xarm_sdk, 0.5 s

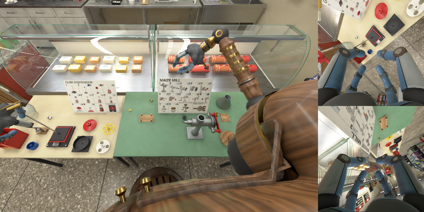R 690 -369 383, 24 65 -72, -1 75 66, 48, tips 0 -34 179, 34 0 179, 0 34 179, -34 0 179. L 563 517 385, 37 21 -91, -35 -87 -34, 56, tips 0 38 179, 38 0 179, 0 -38 179, -37 0 179. Base. Camera 102 -24 901, 53 -19 -82, -34 -94 0
right.set_servo_cartesian([690.4, -369.3, 383.0, 137.4, 10.8, 171.2])
right.set_gripper_position(209)
right.move_thumb(0.0, -33.9, 178.6)
right.move_index(33.6, 0.2, 178.6)
right.move_middle(-0.1, 33.7, 178.9)
right.move_ring(-33.7, 0.1, 179.0)
left.set_servo_cartesian([563.4, 517.5, 385.2, -159.3, -14.3, -27.0])
left.set_gripper_position(243)
left.move_thumb(0.0, 37.8, 178.6)
left.move_index(37.5, 0.0, 179.0)
left.move_middle(0.0, -37.6, 179.0)
left.move_ring(-37.5, 0.0, 179.0)
base.move(0.0, 0.0, 0.0)

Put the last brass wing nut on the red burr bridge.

right.set_servo_cartesian([731.2, -327.7, 409.0, 149.4, 18.7, 174.5])
right.set_gripper_position(210)
right.move_thumb(0.0, -34.0, 178.6)
right.move_index(33.7, 0.2, 178.5)
right.move_middle(-0.1, 34.1, 179.0)
right.move_ring(-33.8, 0.1, 178.9)
left.set_servo_cartesian([564.1, 517.7, 384.6, -159.3, -14.3, -27.0])
left.set_gripper_position(244)
left.move_thumb(0.0, 37.7, 178.6)
left.move_index(37.9, 0.0, 179.1)
left.move_middle(0.0, -37.9, 179.1)
left.move_ring(-37.9, 0.0, 179.1)
base.move(-0.1, -0.1, 0.0)
